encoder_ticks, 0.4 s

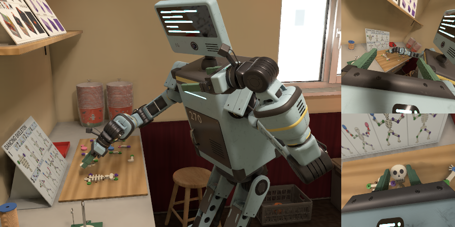R joints 48 46 -44 111 -165 78 63, 547 -313 883, 66 -19 -73, -27 -96 1, 44. L joints 44 69 28 113 -39 78 -9, 334 336 1354, 30 -94 -16, -90 -33 27, 110. Torso joints 470. Base. Camera 868 1186 1528, -44 -86 -27, -89 46 -2
2595,2574,1543,3315,175,2935,2765,44,2549,2837,2366,3331,1606,2934,1947,110,470,0,0,2048

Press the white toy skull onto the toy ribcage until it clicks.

2764,2533,1330,3217,186,2939,2911,34,2549,2837,2367,3332,1606,2934,1948,110,470,0,0,2048
